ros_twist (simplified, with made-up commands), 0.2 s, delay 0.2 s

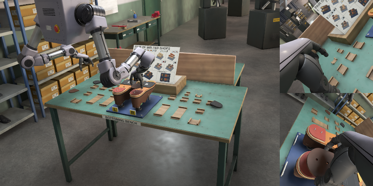R 301 -250 187, 2 0 -100, 8 100 0, 46, tips 15 6 124, 24 90 126, 5 43 68, -12 41 60, -27 38 54. L 306 290 220, 16 1 -99, -97 19 -15, 57, tips 15 3 124, 25 -95 125, 5 -43 74, -11 -40 66, -27 -38 60. Base. Camera -866 -1380 837, 66 63 -40, 67 -74 -7

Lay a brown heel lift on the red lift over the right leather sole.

right_twist: {linear: {x: 0.000, y: 0.005, z: -0.009}, angular: {x: 0.00, y: 0.00, z: 0.00}}
right_gripper: {position: 0.031}
right_thumb: {thumb_x: 0.000, thumb_y: 0.000, thumb_z: 0.000}
right_index: {index_x: 0.000, index_y: 0.000, index_z: 0.000}
right_middle: {middle_x: 0.000, middle_y: 0.000, middle_z: 0.000}
right_ring: {ring_x: 0.000, ring_y: 0.000, ring_z: 0.000}
right_little: {little_x: 0.000, little_y: 0.000, little_z: 0.000}
left_twist: {linear: {x: 0.000, y: 0.000, z: 0.000}, angular: {x: 0.00, y: 0.00, z: 0.00}}
left_gripper: {position: 0.057}
left_thumb: {thumb_x: 0.000, thumb_y: 0.000, thumb_z: 0.000}
left_index: {index_x: 0.000, index_y: 0.000, index_z: 0.000}
left_middle: {middle_x: 0.000, middle_y: 0.000, middle_z: 0.000}
left_ring: {ring_x: 0.000, ring_y: 0.000, ring_z: 0.000}
left_little: {little_x: 0.000, little_y: 0.000, little_z: 0.000}
cmd_vel: {linear: {x: 0.000, y: 0.000}, angular: {z: 0.00}}
